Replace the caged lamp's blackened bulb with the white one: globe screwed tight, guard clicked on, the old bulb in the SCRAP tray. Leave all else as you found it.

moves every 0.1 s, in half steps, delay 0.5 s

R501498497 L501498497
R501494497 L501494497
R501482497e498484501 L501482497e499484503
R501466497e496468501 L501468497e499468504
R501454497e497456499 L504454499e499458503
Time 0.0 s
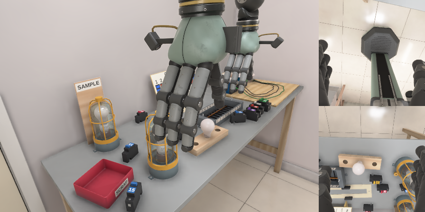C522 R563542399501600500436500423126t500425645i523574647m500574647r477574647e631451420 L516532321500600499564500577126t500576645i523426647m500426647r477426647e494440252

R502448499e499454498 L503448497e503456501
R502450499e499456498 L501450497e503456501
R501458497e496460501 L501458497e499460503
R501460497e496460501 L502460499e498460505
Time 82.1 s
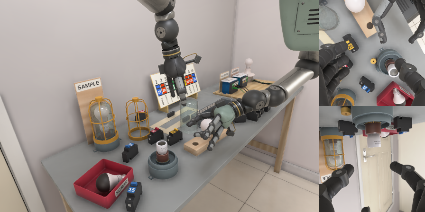C522 R527585402408534483518501402056t500462645i523600631m500536646r477599632e656549457 L520558420517598506508505400073t500546645i523456647m500456647r477456647e475462351

L546552528499510509500e549530572
L524574515499512509500e538540552
L510586503499512509500
L502582499501510508500
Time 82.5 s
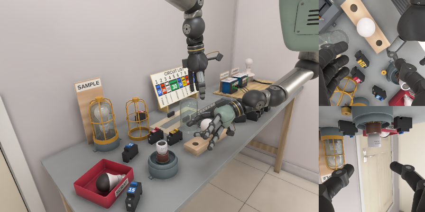C522 R527584402408534483518500402056t500462645i523600631m500536646r477599632e656549457 L539558432511599503498503400073t500546645i523456647m500456647r477456647e484461377

L501564497500508506500
L501540496
L501518496501502502500
hold
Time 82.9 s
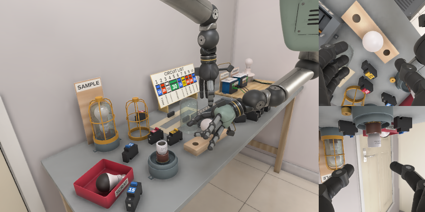C522 R527585402408534483519500402056t500462645i523600631m500536646r477599632e656549457 L548572438504600500490500401073t500546645i523456647m500456647r477456647e494466393

hold
hold
hold
hold
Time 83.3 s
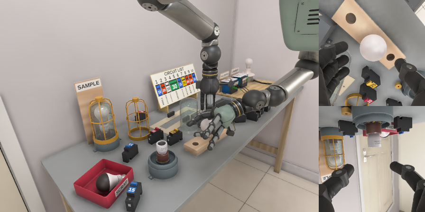C522 R527585402408534483519500402056t500462645i523600631m500536646r477599632e656549457 L548584438500600500485500401073t500546645i523456647m500456647r477456647e499475397

L499498496
hold
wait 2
L501508497
L501520496
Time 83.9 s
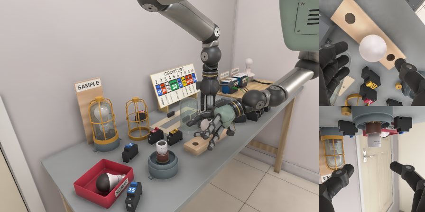C522 R527585402408534483519500402056t500462645i523600631m500536646r477599632e656549457 L548584438500600500485500401073t500546645i523456647m500456647r477456647e499476397

L501536496
L501548496t500499500i500502500m500501500r500502500
L501550496t500495500i500505500m500505500r500505500e510530505
L501542496t500492500i500509500m500508500r500509500e510526505
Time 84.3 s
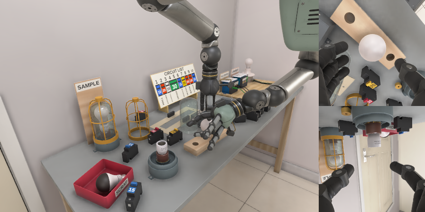C522 R527585402408534483519500402056t500462645i523600631m500536646r477599632e656549457 L547584438500600500485500401073t500546645i523456647m500456647r477456647e498476397

L501526497t500489500i500511500m500511500r500511500e504518501
L501514497t500488500i500511500m500511500r500511500e502510499
Lt500496500i500502500m500502500r500502500
Lt500488497i500504499m500507498r500504499
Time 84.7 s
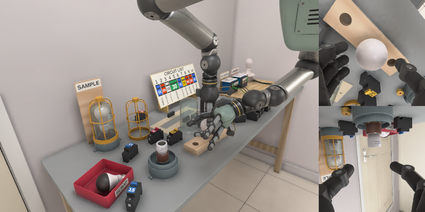C522 R527585402408534483519500402056t500462645i523600631m500536646r477599632e656549457 L548593437500600500485500401072t500546645i523456647m500456647r477456647e499481397

Lt500479494i500508498m500513497r500508498
Lt500475493i500511498m500517497r500511498
Lt500474492i500512498m500522496r500515497
L501500497m500523496
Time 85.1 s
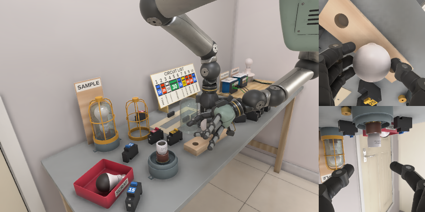C522 R527585402408534483519500402056t500462645i523600631m500536646r477599632e656549457 L548598437500600500485500401056t500537645i523468647m500464647r477468647e501485398

hold
L501498497500498500500t500474492i500510498
L499488498500494500500
L499470498500486500500
L502448499500478500500
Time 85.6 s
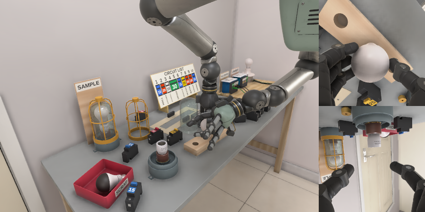C522 R527585402408534483519500402056t500462645i523600631m500536646r477599632e656549457 L548599437500600500485500401054t500534644i523472646m500463647r477470646e501485398

L504428499500472500500
L501426497500474500500e487456494
L501442497500482500500
L501464497500490500500
hold
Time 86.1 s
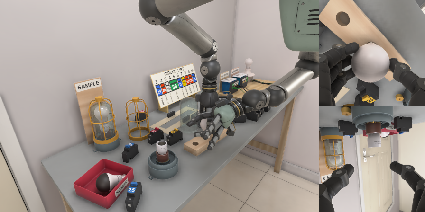C522 R527585402408534483519500402056t500462645i523600631m500536646r477599632e656549457 L547596437500600500490500400054t500534644i523472646m500463647r477470646e500484397

hold
hold
hold
hold
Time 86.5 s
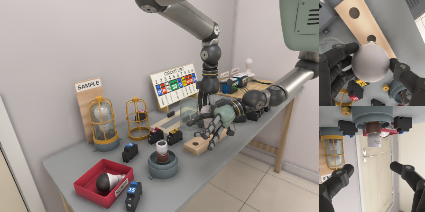C522 R527585402408534483519500402056t500462645i523600631m500536646r477599632e656549457 L548582437500600500508500400054t500534644i523472646m500463647r477470646e497476396

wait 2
L501488497500498500500
L501474497500494500500
L501452497500492500500
L501430497500488500500
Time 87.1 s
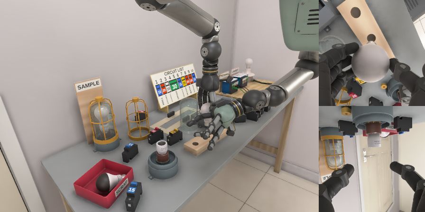C522 R527585402408534483519500402056t500462645i523600631m500536646r477599632e656549457 L548580437500600500510500400054t500534644i523472646m500463647r477470646e497475396

L499414496500484500500e492432490
L493410492500482500500e495416487
L480422480500482500500e482428468
L462444465500482500500e475440454
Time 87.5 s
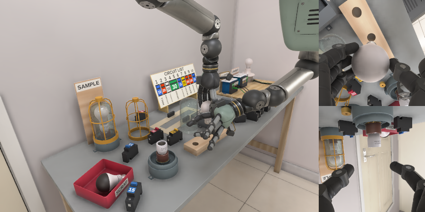C522 R527585402408534483519500402056t500462645i523600631m500536646r477599632e656549457 L548576437500600500512500401054t500534644i523472646m500463647r477470646e497474396

L443470448500482500500e465452436
L429486438500482500500e452472419
L423494432499482498500e451490409
L419498429500480500500e452498402
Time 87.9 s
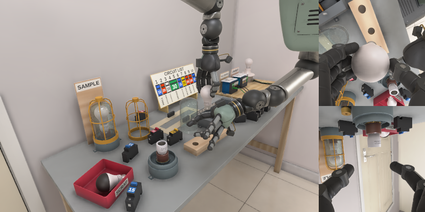C522 R527584402408534483519500402056t500462645i523600631m500536646r477599632e656549457 L546558436500600500524500403054t500534644i523472646m500463647r477470646e495461393

L419500429500482500500e460502400
L421498433498482501500e466502399
L421500433498482501500e475504401
L423504432500482500500e480506397
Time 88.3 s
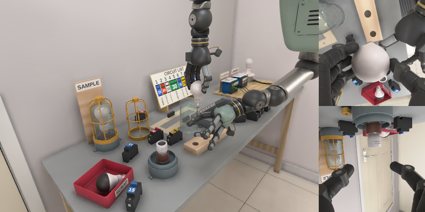C522 R527585402408534483519500402056t500462645i523600631m500536646r477599632e656549457 L533553425500600500537500407054t500534644i523472646m500463647r477470646e488450380

L432516439500482500500
L443530448499482503500
L459552464499482503500
L478566480500484500500
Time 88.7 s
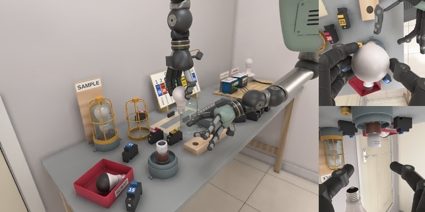C522 R527585402408534483519500402056t500462645i523600631m500536646r477599632e656549457 L515553410500600500550500414054t500534644i523472646m500463647r477470646e478450357

L490566491500488500500
L499552498501492502500
L504534501
L502516499
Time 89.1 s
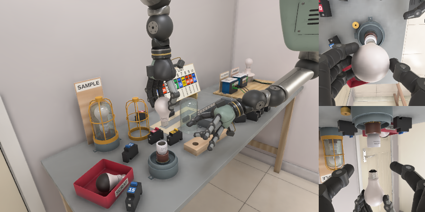C522 R527585402408534483519501402056t500462645i523600631m500536646r477599632e656549457 L500558398500600500562500421054t500534644i523472646m500463647r477470646e475454338

L502504499500500500500
hold
hold
hold
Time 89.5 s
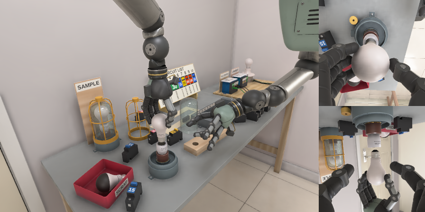C522 R527585402408535483519501402056t500462645i523600631m500536646r477599632e656549457 L498571396500600500568500427054t500534644i523472646m500463647r477470646e474463336

hold
L503498503
L505496502
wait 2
L502498499
